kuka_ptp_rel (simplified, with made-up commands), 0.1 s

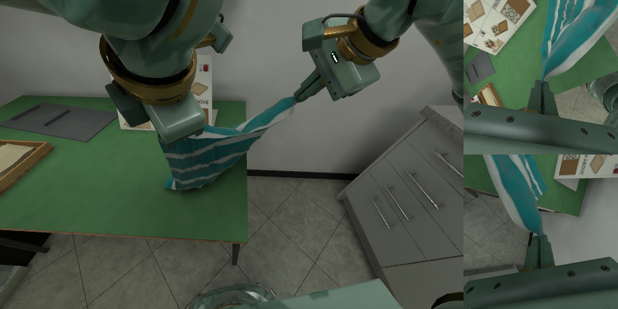R joints 98 52 -50 126 131 -131 9, 478 -213 314, 50 13 -85, 82 24 52, 2. L joints 137 17 -88 120 148 -129 86, 399 63 315, 45 23 -86, -75 -43 -50, 2. Torso joints 251. Base. Head -9 49. Camera 181 -12 483, 65 -10 -75, -15 -99 0

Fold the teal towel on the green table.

R: PTP_REL {A1 6.69, A2 0.97, A3 -2.52, A4 1.15, A5 3.91, A6 -1.40, A7 5.55}
R: GRIP(2.2)
L: PTP_REL {A1 0.65, A2 1.89, A3 2.86, A4 0.33, A5 0.05, A6 -1.53, A7 -5.06}
L: GRIP(0.0)
